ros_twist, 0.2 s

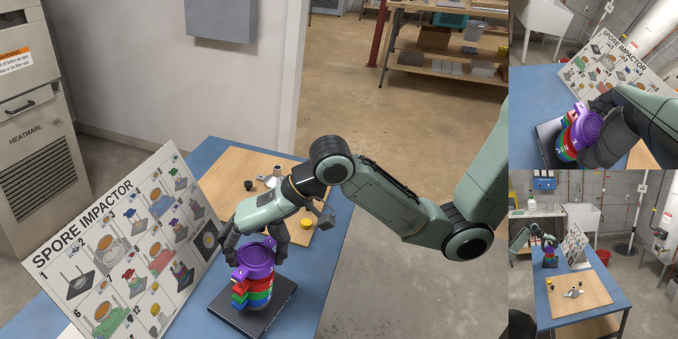R 266 441 942, 0 0 -100, 50 87 0, 71, tips 20 11 149, 32 102 150, 8 102 150, -14 51 67. Base. Camera -191 699 1520, 72 -39 -57, -46 -89 3

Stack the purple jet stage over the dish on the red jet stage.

twist: {linear: {x: -0.001, y: -0.003, z: -0.025}, angular: {x: 0.00, y: 0.00, z: 0.00}}
gripper: {position: 0.056}
thumb: {thumb_x: 0.000, thumb_y: 0.000, thumb_z: 0.000}
index: {index_x: 0.000, index_y: 0.000, index_z: 0.000}
middle: {middle_x: 0.000, middle_y: 0.000, middle_z: 0.000}
ring: {ring_x: 0.000, ring_y: 0.000, ring_z: 0.000}
cmd_vel: {linear: {x: 0.000, y: 0.000}, angular: {z: 0.00}}
